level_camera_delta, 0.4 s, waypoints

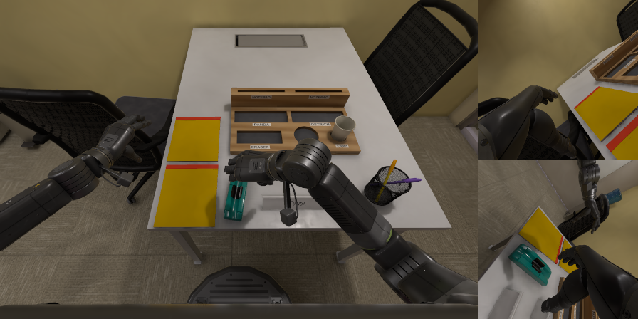R 32 530 299, 7 93 35, -99 1 17, 90, tips 15 -6 124, 21 100 125, 4 99 126, -13 100 122, -28 98 106. L -291 523 427, 15 82 56, -21 58 -79, 96, tips 15 12 123, 21 -106 124, 4 -106 125, -13 -107 122, -28 -104 102. Base. Head 0 54. Camera 657, 0 82 57, 100 0 0

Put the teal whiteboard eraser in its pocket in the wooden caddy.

R458520479498498500501t500499500i500500500m500500500r500499500l500501500 L500500500500500500500m500500500 B500500500
